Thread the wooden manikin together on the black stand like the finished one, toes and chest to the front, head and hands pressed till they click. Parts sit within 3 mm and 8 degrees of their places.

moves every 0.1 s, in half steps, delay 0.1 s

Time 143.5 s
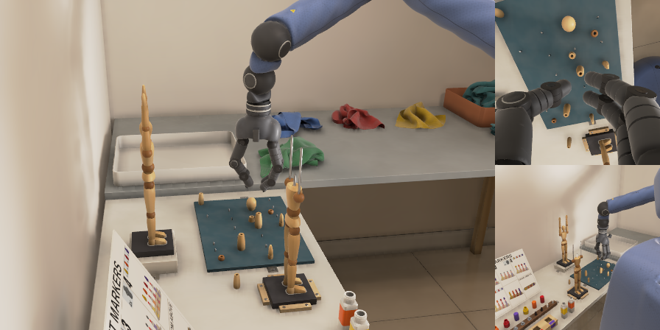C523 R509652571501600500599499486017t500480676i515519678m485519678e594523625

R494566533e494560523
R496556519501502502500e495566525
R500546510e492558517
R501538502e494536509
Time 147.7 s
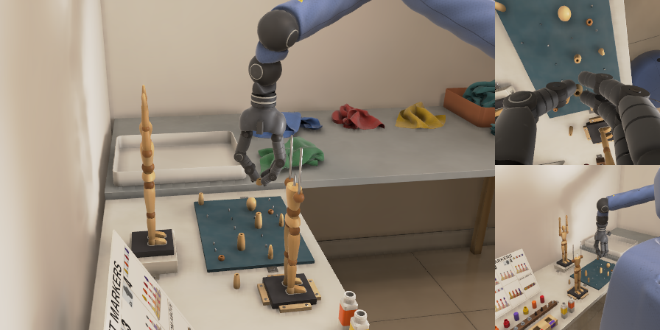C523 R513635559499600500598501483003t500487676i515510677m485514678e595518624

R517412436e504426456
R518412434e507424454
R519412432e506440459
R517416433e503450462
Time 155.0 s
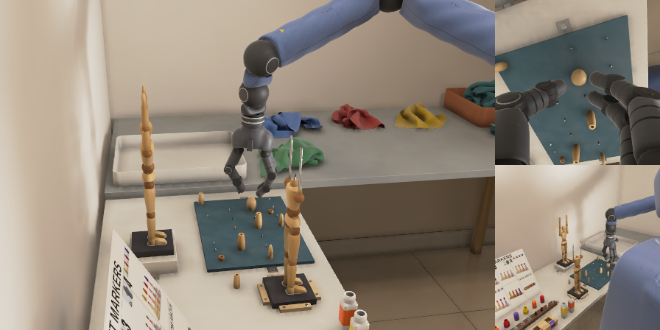C523 R507663591500600499599500484031t500473677i515526678m485526678e599534634

hold
hold
R503512498502500499500
R503526498
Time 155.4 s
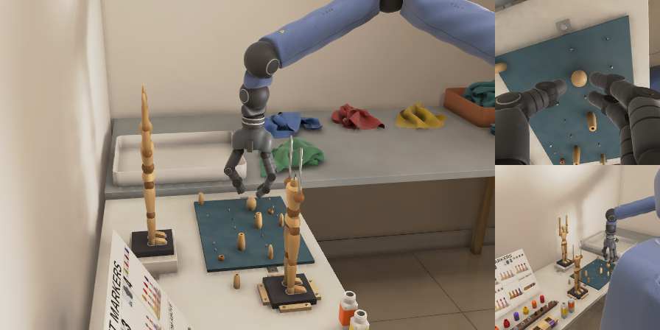C523 R507664591500600500599500484031t500473677i515526678m485526678e598535634

R503532498
R502530499
R502524499
R501514497e496524505
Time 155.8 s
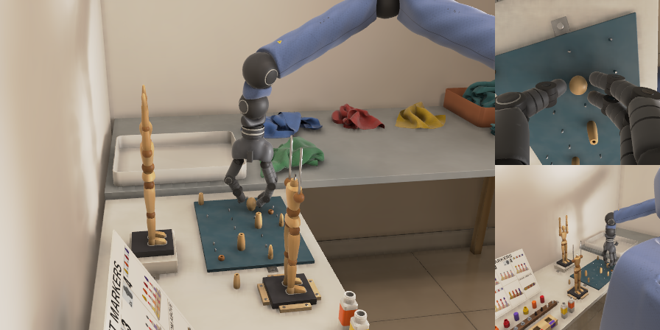C523 R507672592500600500599500484031t500473677i515526678m485526678e596539634

R501504497e495522503
hold
hold
Rt500504500i500496500m500495500
Rt500505500m500494500
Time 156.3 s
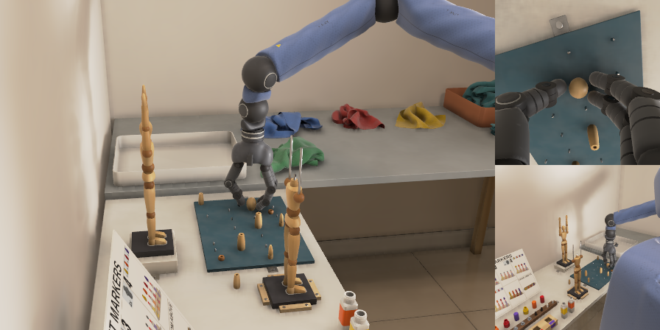C523 R507672591500600500599500484031t500473677i515526678m485526678e596541635

Rt500505500i500496500
Rt500505500i500495500m500494500
Rt500505500m500494500
Rt500500499i500495500m500499499
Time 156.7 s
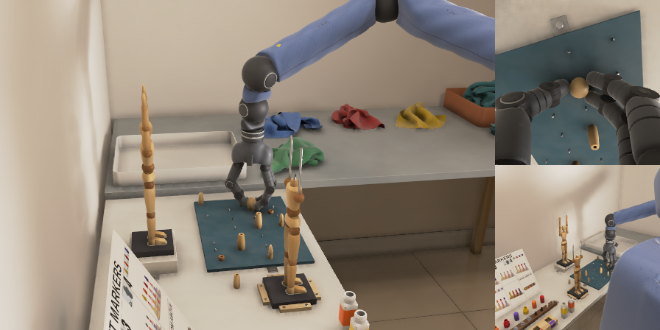C523 R507672591500600500599500484020t500478677i515521678m485521679e596541635

Rt500502499i500499500m500497499
Rt500505498i500498499m500495498
Rt500509497i500497498m500493498
Rt500508498m500495499
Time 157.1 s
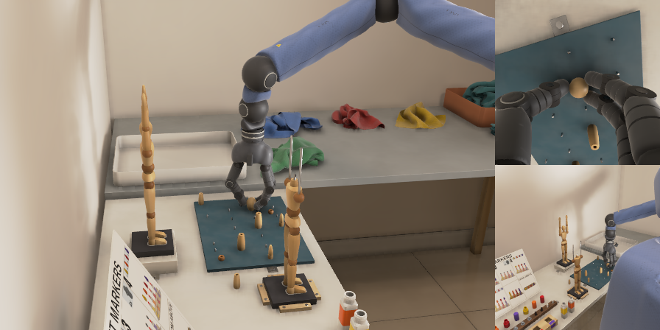C523 R507672591500600500599500484019t500478677i515519678m485520678e596541635

Rt500507498i500497499m500495498
Rt500506498
Rm500494498
hold
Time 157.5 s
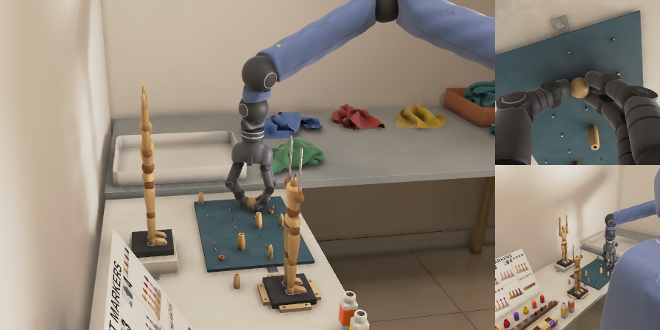C523 R507672591500600500599500484018t500479677i515519678m485520678e596541635

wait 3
R503496498
hold
hold
R503486498
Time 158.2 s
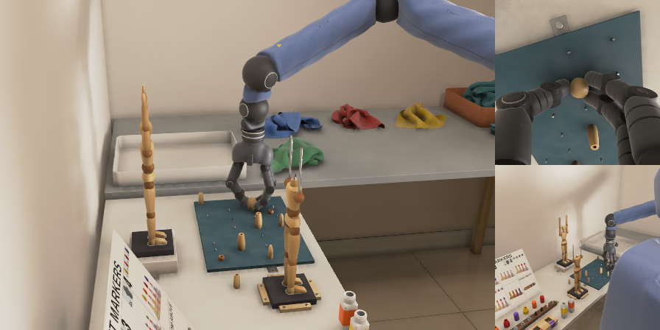C523 R507672591500600500599500484018t500479677i515519678m485520678e597541635

R502474496
R503460491
R505448479
R507428461
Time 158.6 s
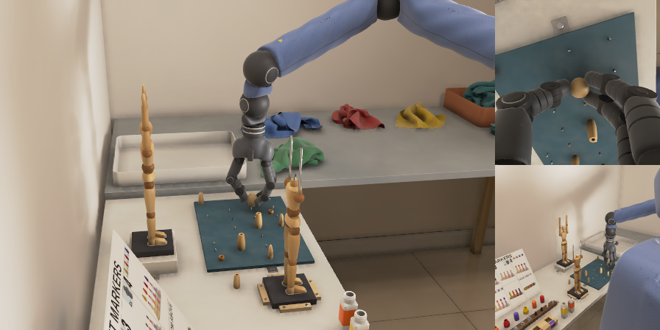C523 R508667590500600500599500484018t500479677i515519678m485520678e598537635

R512414446t500507498i500496499
R513408438m500494498e497452478
R516408434t500508498m500493498e494450473
R515408429t500508497i500495498e494452473
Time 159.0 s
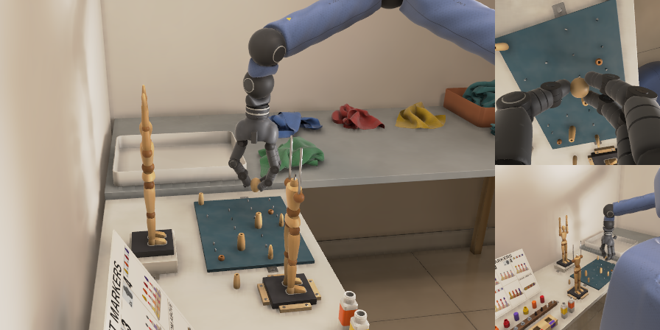C523 R510649579499600500599501484018t500479677i515519678m485520678e599526631

R515410429e494450470
R514412428e497426456
R515414427e497424453
R516412424
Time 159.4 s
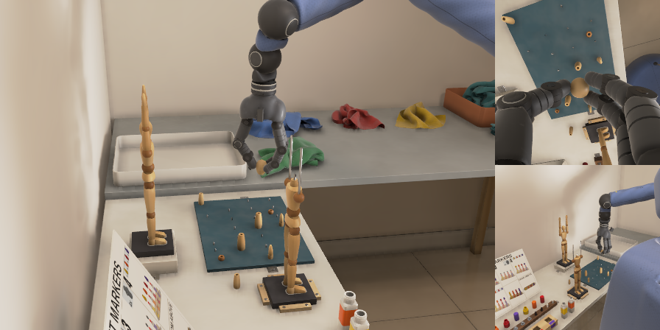C523 R513630564499600501599501484017t500480677i515519677m485520678e599511623

R518416423e497438453
R517416421e502424443
R517416421e502434446
R518418420t500507498i500496499
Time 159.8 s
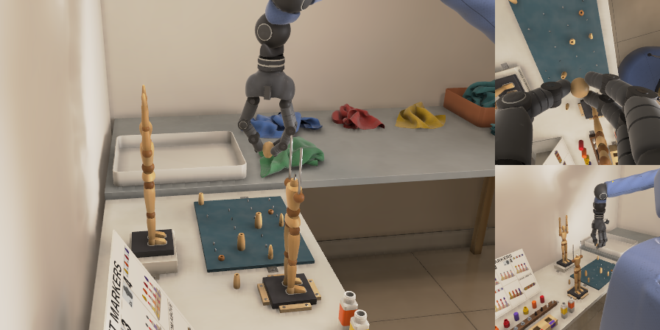C523 R516612548500600501599501484017t500480676i515519677m485520678e600496612

R518422420t500506498e497456453
R518424416t500507498e507434435
R518426413t500506498m500494498e508434429
R519430410t500507498m500493498e501454441
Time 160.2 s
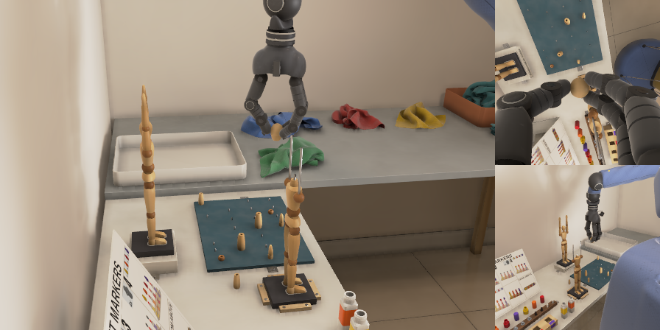C523 R519596531500600501599501484018t500479677i515519678m485520678e601483599

R519436407e493468447
R519450407t500508497
R520466404i500495499
R518496416
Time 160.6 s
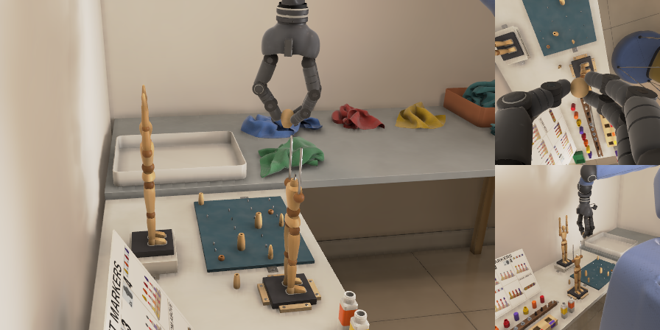C523 R523583511499600501599501484017t500480677i515519678m485520678e599476587

R516528434i500495498
R511560459m500492497e461526488
R504578478e458536499
R503570491
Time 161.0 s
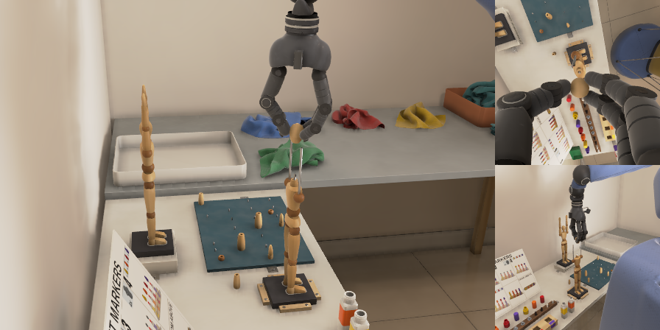C523 R526592499500600501599500484017t500480677i515519678m485520678e591480583

R502550496
R503524498500500500500
hold
hold
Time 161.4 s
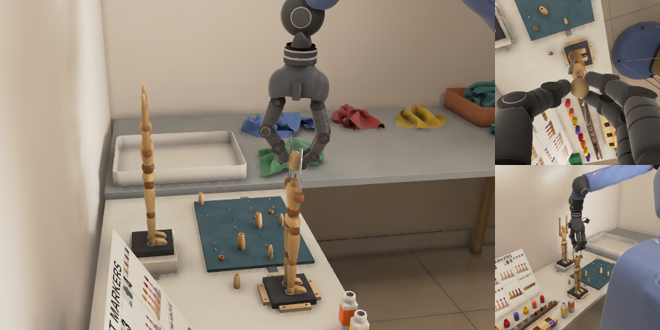C523 R526601498500600501599500484017t500480677i515519677m485519678e588484584

hold
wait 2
R501498497
R501500497
hold
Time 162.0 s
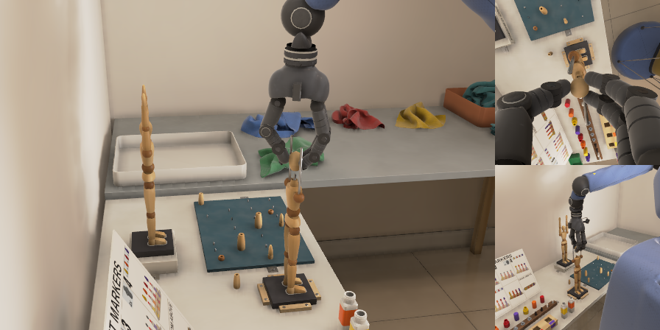C523 R526601498500600501599500484017t500480677i515519677m485519678e588484584

R501498497
hold
hold
R501498497504500499500
R501500497506500498500
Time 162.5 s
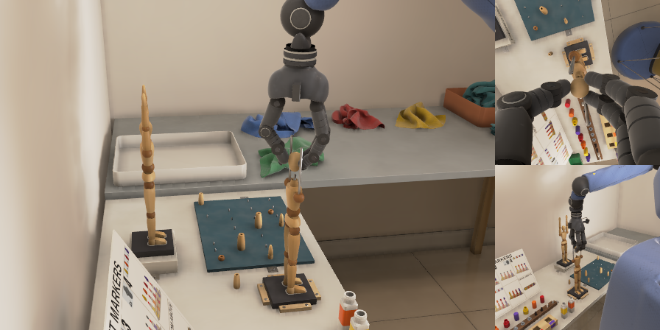C523 R526601498500600501599500484017t500480677i515519677m485519678e587484583

R502500496508500497500
R502500496509500496500
R501500497509500496500
R499500496509500496500
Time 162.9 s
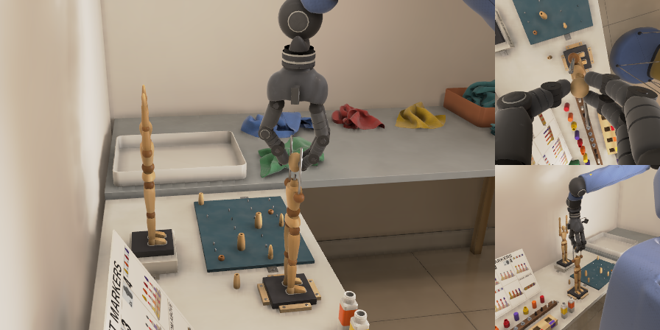C523 R526602498503600507599498484017t500480677i515519677m485519678e586483577

R501500497509502496500
R502500496509500496500
R502502496508500497500e497488463
R501506497508500497500e501484463
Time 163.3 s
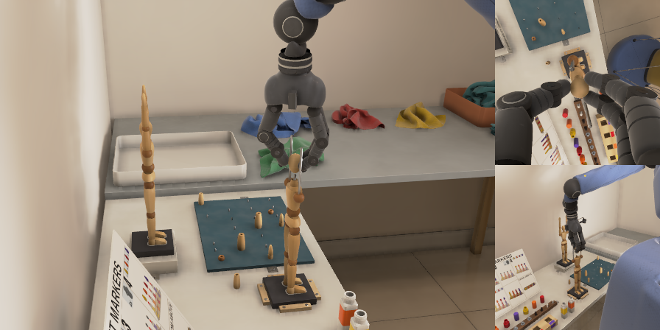C523 R526602498506599513599496483017t500480677i515519677m485519678e584480569

R501508497e503486472
R502510496e502490484
R503512498e498500494
R502516499e494508502
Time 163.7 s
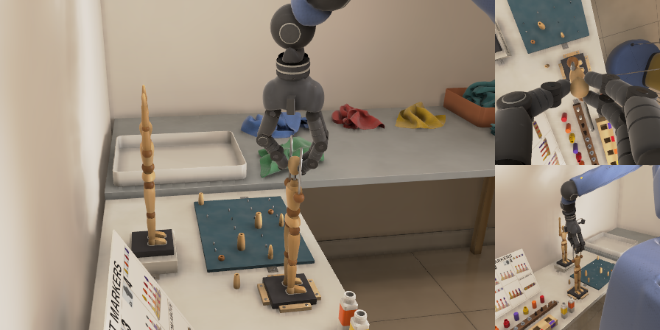C523 R526604498507599515598496483017t500480676i515519677m485519678e585478565

Rt500507498i500496500m500495499
R501500497t500504499i500498500m500497500
Rt500501500i500499500m500499500
Rt500499500i500500499m500500499
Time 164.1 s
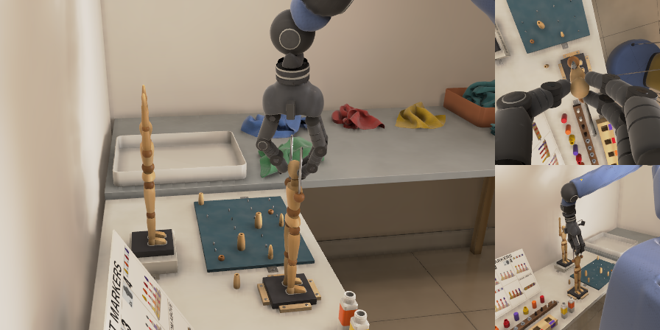C523 R525606498507599515598496483018t500480677i515520678m485520679e585478565

Rt500498500i500502499m500502499
Rt500497499i500502499
Rt500498500m500502500
Rt500499500i500501500
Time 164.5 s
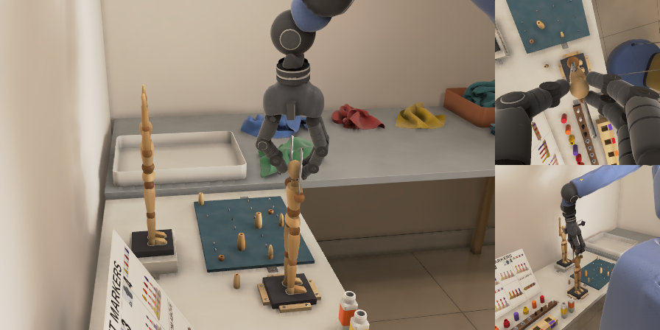C523 R525606498507599515598496483022t500477676i515521677m485521678e585478565

hold
Rm500501500
Rt500499500i500501501
hold
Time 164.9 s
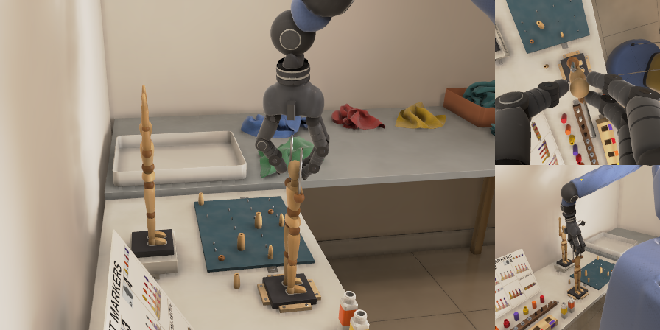C523 R526606498507599515598496483024t500476677i515522677m485522678e585478565

hold
R502486499498500501500t500504500i500497500m500496500
R502476499497500502500t500505500i500495500
R502478499494500502500t500505500i500495500m500496500
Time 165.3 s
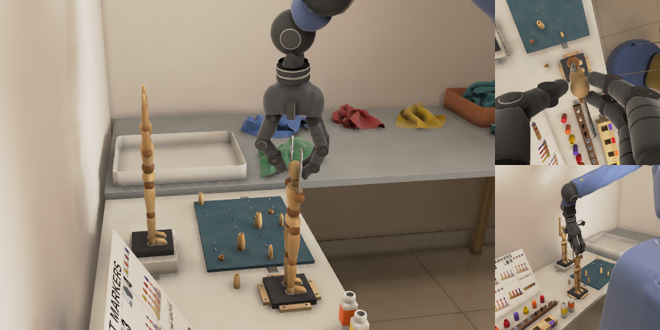C523 R525605498506599514599496483022t500477677i515522678m485521678e586477566

R502486499492500503500t500505500i500495500m500496500
R502490499491500504500t500504499i500498499m500498499
R502490499489500505500t500513495i500490497m500490497
R502490499489500505500t500504498i500497499m500498499
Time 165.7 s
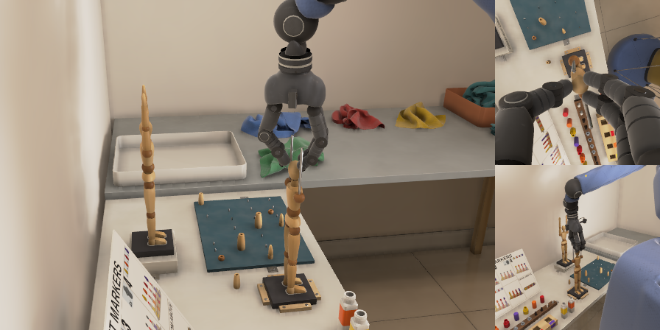C523 R525602498504600508599498483011t500483676i515517678m485517677e589478574

R502490499491500504500t500510496i500491497m500492497
R501490497491500504500t500496502i500503501m500503501
R501492497492500503500t500494503i500504502m500502502
R502494499
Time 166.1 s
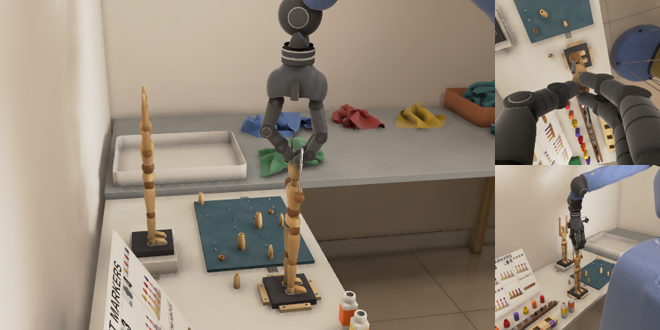C523 R525600498501600501599500483000t500489674i515511676m485513676e591480581

R503496498498500501500
hold
Rt500504500i500495500m500495500
R501498497
